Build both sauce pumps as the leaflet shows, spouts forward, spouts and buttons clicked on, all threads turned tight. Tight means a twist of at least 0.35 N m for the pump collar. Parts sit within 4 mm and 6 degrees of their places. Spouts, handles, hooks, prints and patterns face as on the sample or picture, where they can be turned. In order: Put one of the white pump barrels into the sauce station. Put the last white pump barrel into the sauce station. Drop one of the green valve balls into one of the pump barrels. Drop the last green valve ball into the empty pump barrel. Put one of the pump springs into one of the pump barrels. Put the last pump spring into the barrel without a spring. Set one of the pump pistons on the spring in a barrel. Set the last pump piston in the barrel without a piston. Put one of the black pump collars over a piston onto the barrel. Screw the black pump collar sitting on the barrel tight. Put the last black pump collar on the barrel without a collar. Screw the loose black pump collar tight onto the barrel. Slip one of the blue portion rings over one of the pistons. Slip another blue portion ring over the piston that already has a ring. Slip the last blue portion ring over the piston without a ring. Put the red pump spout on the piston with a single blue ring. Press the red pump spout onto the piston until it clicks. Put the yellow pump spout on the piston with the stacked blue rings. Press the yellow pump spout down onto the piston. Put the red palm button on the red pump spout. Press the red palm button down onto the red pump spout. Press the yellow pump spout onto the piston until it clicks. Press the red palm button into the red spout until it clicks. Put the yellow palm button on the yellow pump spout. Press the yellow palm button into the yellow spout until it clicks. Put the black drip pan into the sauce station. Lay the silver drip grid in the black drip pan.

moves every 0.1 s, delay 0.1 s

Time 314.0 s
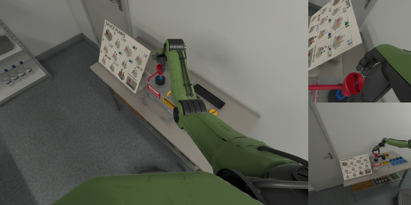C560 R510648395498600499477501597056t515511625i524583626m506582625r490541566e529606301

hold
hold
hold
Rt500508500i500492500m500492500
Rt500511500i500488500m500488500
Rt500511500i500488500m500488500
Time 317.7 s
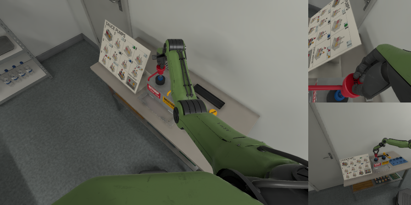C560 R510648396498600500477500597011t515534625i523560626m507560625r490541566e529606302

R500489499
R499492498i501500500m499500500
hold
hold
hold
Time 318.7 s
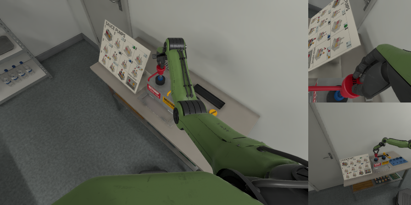C560 R510647396498600500477500597012t515533625i524560626m506560625r490541566e529606301

R500510500
R500513499
R500517500t500500499
R500520500
R501521500i499500500
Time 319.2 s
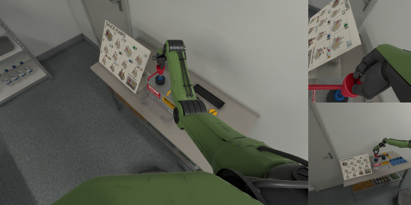C560 R510649397498600502477498597012t515532624i524560625m506559625r490541566e529606303

R501519499t500501500m501501501
R501511498t500501500
R501503499t501505499i500498499m500499499
R501495500t501509498i500495499m500496499r500500497
R501489500t501510497i500495498m500496498
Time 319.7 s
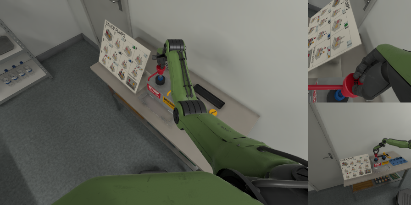C560 R510648396498600499477500597009t515534623i523559625m506559624r490541566e529606301

R500489499t500497501i500502501m500502501r500499501
hold
hold
hold
hold
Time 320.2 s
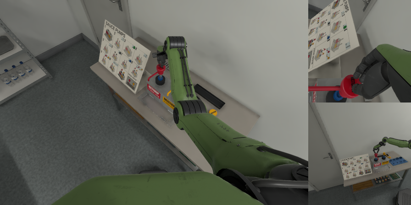C560 R510645395498600500477500597011t515534624i523560625m506560625r490540566e529606301

hold
R492499497499500501500
R483499495498500503500
R474500492497499504500
R469502490496499505500
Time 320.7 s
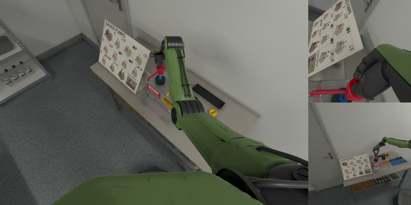C560 R504645393494600497476502597011t515534624i523560626m506560625r490540566e526606301

R467505490496500506500
R470509491497500505500
R482519494499500503500
R494527497501501501500
R502522498
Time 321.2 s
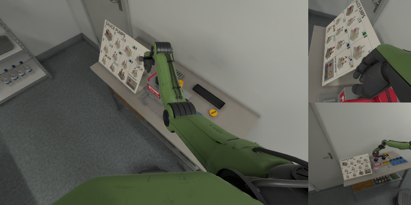C560 R492653389487599493476504597011t515534624i523560626m506560625r490540566e521606298

R504513498
R503506497
R503502497
R503500497499500499500
R503500497
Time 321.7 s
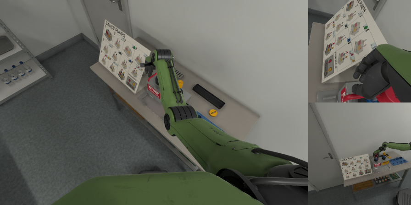C560 R493656388488599494477503597011t515534624i523560626m506560625r490540566e522608297

R502500498
R501500499
R498494502500500500500
R496486504
R498477503500499500500
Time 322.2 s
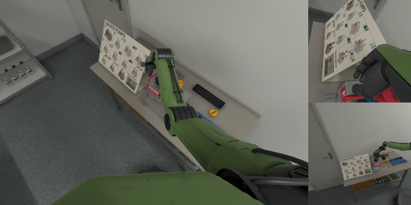C560 R493655388488599493477504597011t515534624i523560626m506560625r490540566e522608297

R503472503
R514478506501500497500
R526490510502500495500
R531497512504501495500
R530499512504501495500
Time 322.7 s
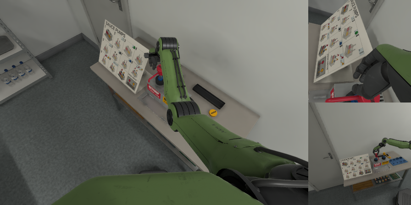C560 R503645392493600496477502597011t515534624i523560626m506560625r490540566e525606300

R523500509503500496500
R515500506503500497500
R508500502
R503500501
hold
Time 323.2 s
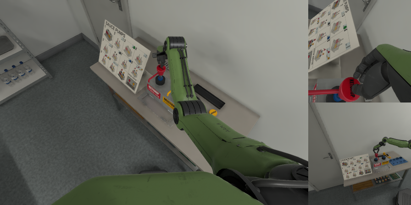C560 R510645395498600500477500597011t515534624i523560626m506560625r490540566e529606301

hold
R492500496498500501500
R483500493497499503500
R474500490496498504500
R469502487495498505500
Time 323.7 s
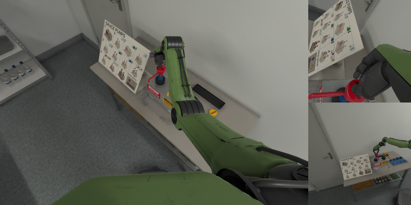C560 R503645393495600496476503597011t515534624i523560626m506560625r490540566e526606300

R468505487494499505500
R472511488495499504500
R483520493498500503500
R494528497500502502500
R501523498501502501500
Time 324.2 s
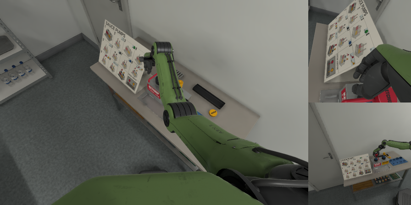C560 R492653388488599490475507597011t515534624i523560626m506560625r490540566e521606298

R503515497501501500500
R503508497
R503502497
R504500497
R504500497499500499500
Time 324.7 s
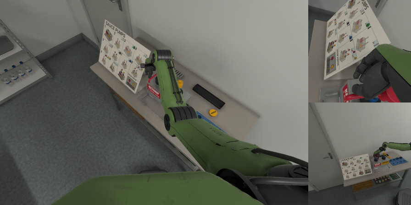C560 R493657386488599491476506597011t515534624i523560626m506560625r490540566e522608296

hold
R500498500500500500500
R498493502
R496486503500499500500
R497476503499498500500
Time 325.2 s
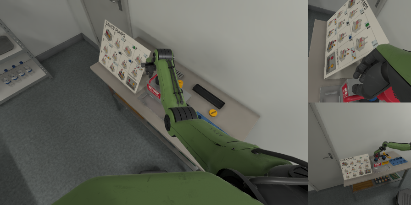C560 R494654387488599490476507597011t515534624i523560626m506560625r490540566e521608297

R501471503499498499500
R513477508502499498500
R526489512504501496500
R531496514505502495500
R530498515506501495500
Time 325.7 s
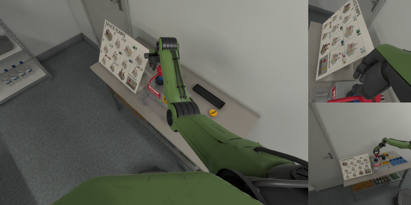C560 R503645391494600494476504597011t515534624i523560626m506560625r490540566e525606300

R523499512505501496500
R516500508503501497500
R508500504
hold
hold
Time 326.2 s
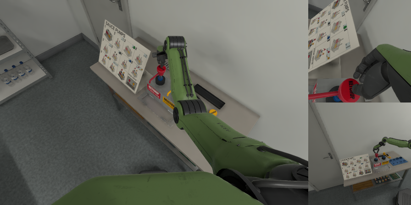C560 R510645396498600499477500597011t515534624i523560626m506560625r490540566e529606301

hold
hold
hold
R500501499
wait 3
R501500491
R501500481500500501500
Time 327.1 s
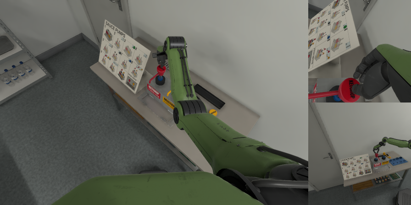C560 R510645394498600499477500597011t515534624i523560626m506560625r490540566e529607299

R501500471
R502501466500500501500
R502509473
R501516486
R499515498
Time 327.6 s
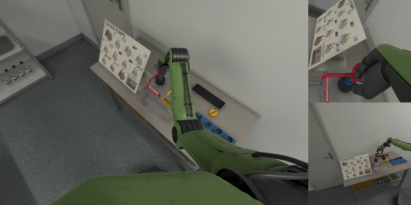C560 R511649381496600500477499597011t515534624i523560626m506560625r490540566e528618288

R499511504
R498505508
R498502508
R498500509
R499500509m500501501
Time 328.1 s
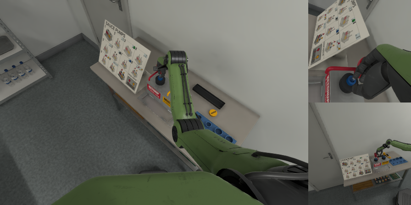C560 R510651384497600500477500597010t515534624i523560626m506558624r490540566e528616290

R498501510m500503501
R498502510m500505502
Rm500507503
Rm501510504
R499503500m501511505
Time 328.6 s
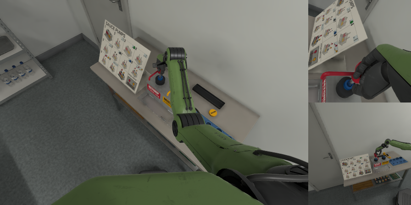C560 R510651388497600500477499597008t515533624i523559625m506554622r490540566e528613294

R500503498m501513505
R500503497m501513505
R500503496m501513504
R500504496m501512504
R500504496
